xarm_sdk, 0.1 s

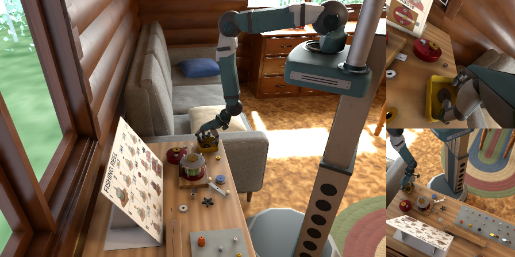R 463 123 22, -2 10 -99, 99 11 -1, 26, tips 16 18 106, 17 75 108, 7 44 65. Base. Camera -72 1126 839, 44 -72 -54, -86 -51 -1
arm.set_servo_cartesian([462.9, 123.2, 22.1, -179.6, -5.7, 96.5])
arm.set_gripper_position(231)
arm.move_thumb(16.5, 18.4, 106.5)
arm.move_index(17.0, 75.1, 107.7)
arm.move_middle(6.6, 43.9, 64.9)
base.move(0.0, 0.0, 0.0)

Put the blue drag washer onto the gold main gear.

arm.set_servo_cartesian([462.1, 124.4, 53.9, -179.6, -5.7, 96.7])
arm.set_gripper_position(230)
arm.move_thumb(16.4, 18.4, 106.5)
arm.move_index(17.0, 74.6, 107.7)
arm.move_middle(6.6, 43.9, 66.4)
